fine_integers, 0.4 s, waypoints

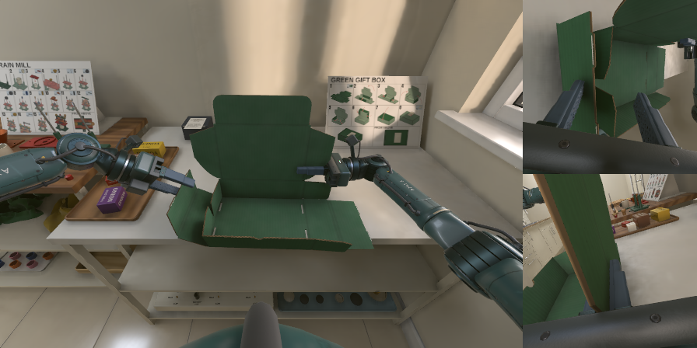R 578 -114 121, 2 100 -3, 100 -2 -6, 2. L 491 199 131, 24 -72 -66, -27 -70 67, 61. Base. Head 0 39. Camera 114 0 478, 78 0 -63, 0 -100 0
57756,-11449,12139,-12724,-11703,-11633,249,49097,19882,13076,23122,-1990,4161,6073,0,0,0,-6,6806

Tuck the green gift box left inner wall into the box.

57591,-11237,11558,-12761,-11856,-11340,0,50285,13445,11844,24605,-1768,4514,7965,6,-7,-1,-20,6805
